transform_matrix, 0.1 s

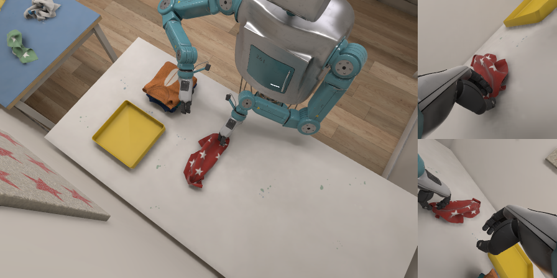R 431 -200 143, 15 8 -98, 88 45 17, 26, tips 15 26 124, 21 68 126, 4 68 125. L 414 -15 15, 14 0 -99, -99 -4 -14, 15, tips 16 -35 122, 21 -63 124, 4 -68 124. Base. Camera 777 235 1196, -25 -24 -94, -61 79 -5
right matrix: -0.458 0.876 0.154 0.431 0.889 0.450 0.081 -0.200 0.002 0.174 -0.985 0.143; gripper: 0.026; thumb: 0.015 0.026 0.124; index: 0.021 0.068 0.126; middle: 0.004 0.068 0.125
left matrix: 0.040 -0.990 0.138 0.414 -0.999 -0.041 0.000 -0.015 0.005 -0.138 -0.990 0.015; gripper: 0.015; thumb: 0.016 -0.035 0.122; index: 0.021 -0.063 0.124; middle: 0.004 -0.068 0.124
base: 0.000 0.000 0.000

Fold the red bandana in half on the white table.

right index: 0.021 0.067 0.125; middle: 0.004 0.067 0.125
left matrix: 0.040 -0.986 0.164 0.418 -0.999 -0.039 0.009 -0.015 -0.002 -0.164 -0.986 0.016; gripper: 0.000; thumb: 0.017 -0.044 0.119; index: 0.021 -0.056 0.122; middle: 0.004 -0.062 0.122
